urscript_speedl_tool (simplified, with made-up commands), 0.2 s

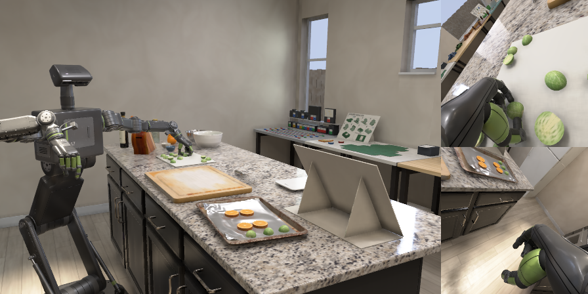R -563 364 1405, -1 100 0, 83 0 -56, 30, tips 15 15 125, 15 78 125, 7 44 74, -9 41 66, -21 39 60. L -231 527 2498, 1 100 -1, -94 2 34, 18, tips 17 -23 107, 17 -68 108, 6 -44 68, -10 -40 61, -21 -39 55. Base. Camera 534, 0 18 98, 100 0 0

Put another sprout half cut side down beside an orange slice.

right: speedl(in_tool([0.004, 0.000, -0.001, 0.00, 0.00, 0.00]), a=5)
right: rq_move(175)
right: set_thumb([0.000, 0.000, 0.000])
right: set_index([0.000, 0.000, 0.000])
right: set_middle([0.000, 0.000, 0.000])
right: set_ring([0.000, 0.000, 0.000])
right: set_little([0.000, 0.000, 0.000])
left: speedl(in_tool([-0.004, -0.001, -0.105, 0.00, 0.00, 0.00]), a=5)
left: rq_move(217)
left: set_thumb([0.000, 0.000, 0.000])
left: set_index([0.000, 0.000, 0.000])
left: set_middle([0.000, -0.005, -0.005])
left: set_ring([0.000, 0.000, 0.000])
left: set_little([0.000, 0.000, 0.000])
set_base([0.000, 0.000, 0.00])
